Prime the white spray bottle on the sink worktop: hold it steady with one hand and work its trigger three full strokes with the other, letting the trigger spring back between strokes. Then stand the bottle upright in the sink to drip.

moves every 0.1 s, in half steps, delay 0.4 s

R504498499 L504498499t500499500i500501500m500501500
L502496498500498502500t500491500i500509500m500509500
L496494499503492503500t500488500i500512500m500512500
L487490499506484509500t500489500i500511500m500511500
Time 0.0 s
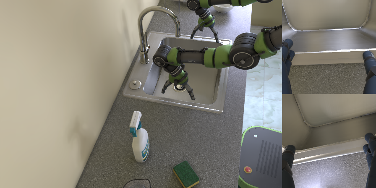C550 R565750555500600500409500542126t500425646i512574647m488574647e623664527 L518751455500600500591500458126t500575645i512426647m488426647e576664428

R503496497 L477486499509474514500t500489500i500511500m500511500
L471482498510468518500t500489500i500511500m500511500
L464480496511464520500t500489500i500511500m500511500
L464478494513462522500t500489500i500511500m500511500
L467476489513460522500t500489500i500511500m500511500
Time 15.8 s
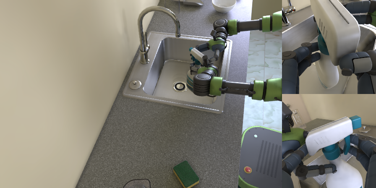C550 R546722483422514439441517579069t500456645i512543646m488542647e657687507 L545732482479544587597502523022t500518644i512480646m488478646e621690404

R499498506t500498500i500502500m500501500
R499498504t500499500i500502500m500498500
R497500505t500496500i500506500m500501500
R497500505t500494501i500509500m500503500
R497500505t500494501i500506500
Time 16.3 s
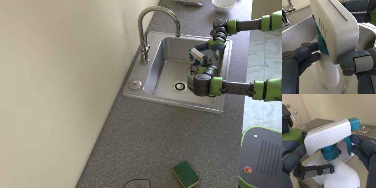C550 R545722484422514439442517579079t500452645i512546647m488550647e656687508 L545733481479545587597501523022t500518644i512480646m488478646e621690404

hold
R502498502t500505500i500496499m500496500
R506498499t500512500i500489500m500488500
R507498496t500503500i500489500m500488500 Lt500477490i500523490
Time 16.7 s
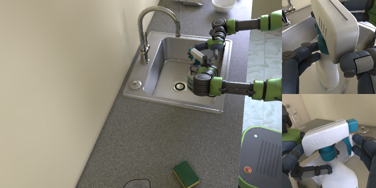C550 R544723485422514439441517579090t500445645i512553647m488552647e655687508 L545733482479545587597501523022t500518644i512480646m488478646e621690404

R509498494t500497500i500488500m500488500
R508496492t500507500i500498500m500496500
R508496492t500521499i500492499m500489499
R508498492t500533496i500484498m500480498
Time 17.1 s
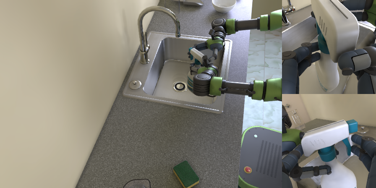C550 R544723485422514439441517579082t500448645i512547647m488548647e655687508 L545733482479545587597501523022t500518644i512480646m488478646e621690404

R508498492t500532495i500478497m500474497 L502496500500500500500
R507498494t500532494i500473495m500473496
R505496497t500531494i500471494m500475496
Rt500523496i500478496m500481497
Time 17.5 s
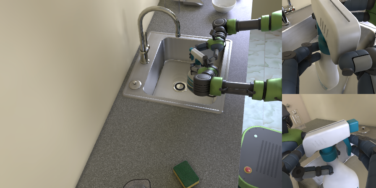C550 R545722484422514439441517579076t500452645i512543647m488547646e656687508 L545733481479545587597502523022t500519645i512480646m488478646e621690404

R502496502t500508500i500493500m500494500
R501498504t500499500i500501500m500501500 L502496498
R499498506t500498500i500502500m500502500
R499500506t500498500i500503500m500500499
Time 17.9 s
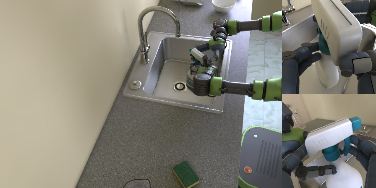C550 R546722483422514439441517579069t500456645i512542646m488542646e657687507 L545732482479545587597502523022t500519645i512480646m488479646e621690404

R499500506t500498500i500503500m500498500
R499500506t500494500i500509500m500503500
R499500506t500494501i500508500
R499500504t500495501i500505500
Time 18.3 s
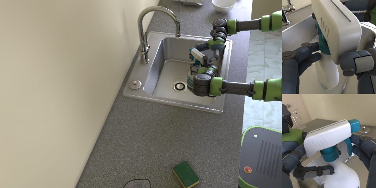C550 R545722484422514439441517579081t500450645i512546647m488551646e656687508 L545733481479545587597501523022t500519645i512480646m488479646e621690404

Rt500499501
Rt500505500i500496500m500495500
R504496499t500511500i500489500m500487500
R505496497t500499500i500489500m500487500
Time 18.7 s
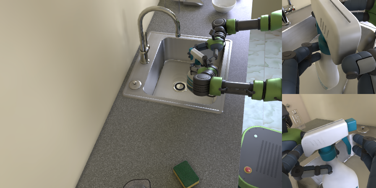C550 R544723485422514439441517579091t500444645i512553647m488553646e655687508 L545733481479545587597501523022t500519645i512480646m488479646e621690404

R507496494i500488500m500493501
R508496492t500506500i500498500m500496500
R508498492t500521499i500492499m500487499
R508498492t500532497i500484498m500478498
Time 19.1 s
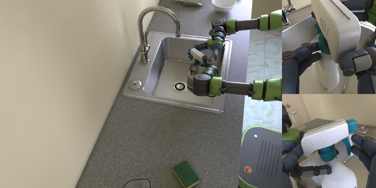C550 R544723485422514439441517579083t500447645i512547647m488548646e655687508 L545733481479545587597501523022t500519645i512480646m488479646e621690404

R508498492t500531496i500478497m500473497
R507496494t500532494i500473494m500472495
Rt500531493i500471493m500475495
Rt500531494i500471494
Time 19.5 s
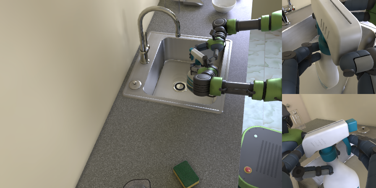C550 R545722484422514439441517579076t500451645i512542647m488546646e656687508 L545733481479545587597501523022t500519645i512480646m488479646e621690404

hold
Lt500475489i500521492
hold
Rt500523496i500478496m500481497
R502498502t500508500i500492500m500493500
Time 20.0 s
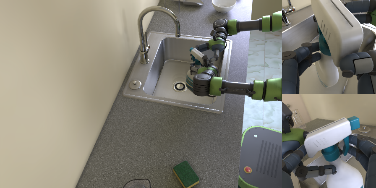C550 R545722483422514439441517579069t500455645i512540647m488541646e657687507 L545732481479545587597502523022t500519645i512481645m488479646e621690404

R501498504t500499500i500501500m500501500
R499498506t500498500i500502500m500502500
R499500506t500498500i500502500m500501500
R499500504t500499500i500502500m500498500
R499500504t500491500i500513500m500506500
R499500506t500488500i500516499m500510500
R501500506i500511500m500510500
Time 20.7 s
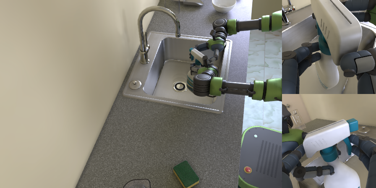C550 R545722484422514439441517579081t500449645i512544647m488550647e656687508 L545733481479545587597501523022t500519645i512480646m488479646e621690404

R509498510t500498501m500504500
R520494516t500502501
R540492530t500503500i500499500m500499500
R559488542t500502500 L504496499
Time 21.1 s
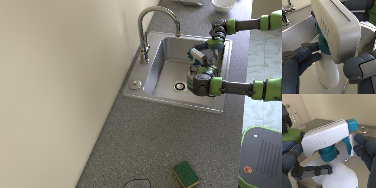C550 R544723485422514439441517579100t500440645i512557647m488557647e655687508 L545733481479545587597501523023t500519645i512480646m488479646e621690404

R572486553 L504506499
R576484556 L504520499
R572486553 L502544500
R564488547 L500562498
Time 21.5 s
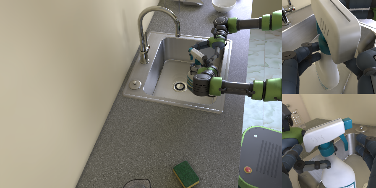C550 R548722488422514439441517579101t500440646i512558647m488559647e657687508 L545733481479545587597501523023t500519645i512480646m488479646e621690404

R547492534 L500574498498500500500
R532494523 L499574496
R517496511 L501564496
L502548498
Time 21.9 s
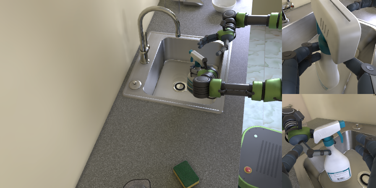C550 R560720498422514439441517579100t500441646i512558647m488558647e667690508 L545738482479545587597501523023t500519645i512480646m488479646e620690404

L502532498
L502520498
hold
hold
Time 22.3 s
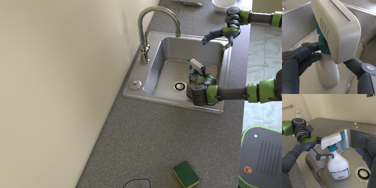C550 R565719502422514439441517579100t500441646i512558647m488558647e670690507 L544752481479545587597501523023t500519645i512480646m488479646e614688406

hold
hold
hold
hold
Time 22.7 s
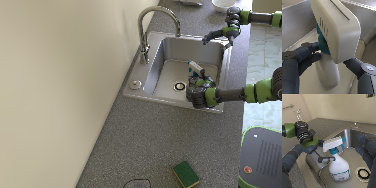C550 R566719502422514439441517579100t500441646i512558647m488558647e670690507 L544754481479545587597502523023t500519645i512480646m488479646e612688407

L505504497
hold
hold
L502496498500500500500
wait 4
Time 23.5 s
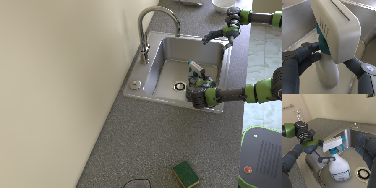C550 R566719502422514439441517579100t500441646i512558647m488558647e670690507 L544754481479545587597502523023t500519645i512480646m488479646e612688407

hold
hold
hold
hold
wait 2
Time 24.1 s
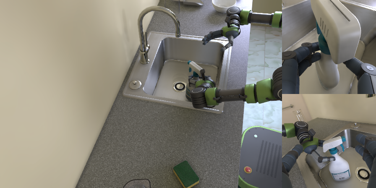C550 R565719502422514439441517579100t500441646i512558647m488558647e670690507 L544754481479545587597502523023t500519645i512480646m488479646e612688407

hold
L502498500t500480492i500518494m500519493
L504502499t500492497i500507498m500508498
L506504499t500501500i500499500m500499500
Lt500502500i500498500m500498500
L505504497t500503500i500497500m500497500
Lt500504500i500497500m500497500
Lt500512501i500489500m500489500
Lt500519500i500479499m500481499
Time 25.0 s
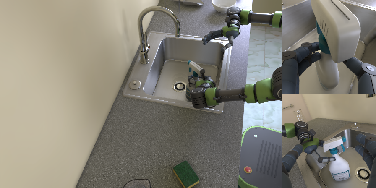C550 R566719502422514439441517579100t500441646i512558647m488558647e670690507 L544754482479545587597502523026t500521645i512478646m488477647e612688407

L502498500t500520500i500480500m500482500
Li500488500
Lt500507500m500495500
hold
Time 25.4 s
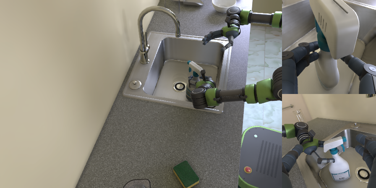C550 R565719502422514439441517579100t500441646i512558647m488558647e670690507 L544755481479545587597502523036t500526645i512473647m488472647e612688407

hold
hold
L502498500
hold
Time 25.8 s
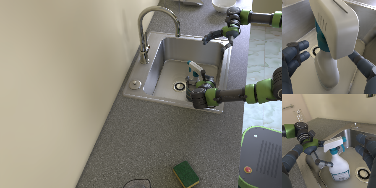C550 R565719502422514439441517579100t500441646i512558647m488558647e670690507 L544755481479545587597502523074t500546646i512455647m488455647e612688407

hold
L505496493
L506492482
L512486462
L516480443
L520470426
L522462415
L522458417
L520460426
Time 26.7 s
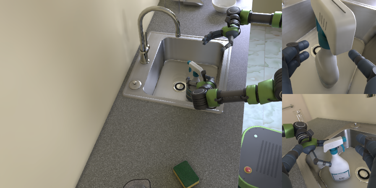C550 R565719502422514439441517579100t500441646i512558647m488558647e670690507 L545753477479545587597502523075t500546646i512455647m488454647e616689405

L516468445
L512478462
L508488480
L504494491
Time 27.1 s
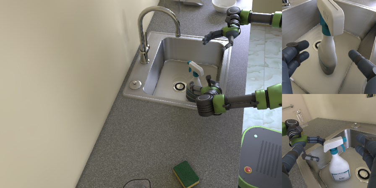C550 R566719502422514439441517579100t500441646i512558647m488558647e670690507 L548748465479545587597502523075t500546646i512455647m488454647e622690401

hold
hold
hold
hold
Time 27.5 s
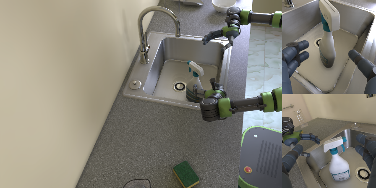C550 R565719502422514439441517579100t500441646i512558647m488558647e670690507 L550744457479545587597502523075t500546646i512455647m488454647e627691400

hold
L500500500
hold
hold
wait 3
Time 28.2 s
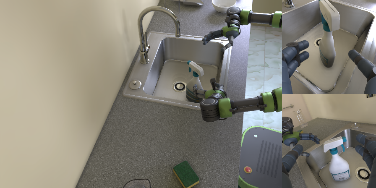C550 R565719502422514439441517579100t500441646i512558647m488558647e670690507 L550744457479545587597502523075t500546646i512455647m488454647e627691400

hold
hold
hold
hold
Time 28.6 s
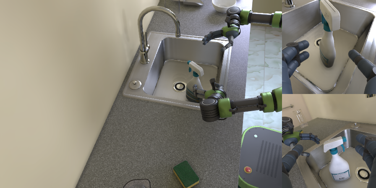C550 R565719502422514439441517579100t500441646i512558647m488558647e670690507 L550744457479545587597502523075t500546646i512455647m488454647e627691400

hold
hold
hold
hold
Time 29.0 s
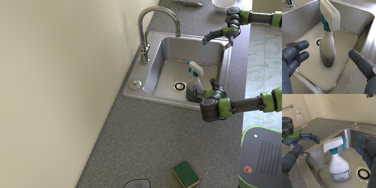C550 R565719502422514439441517579100t500441646i512558647m488558647e670690507 L550744457479545587597502523075t500546646i512455647m488454647e627691400

done
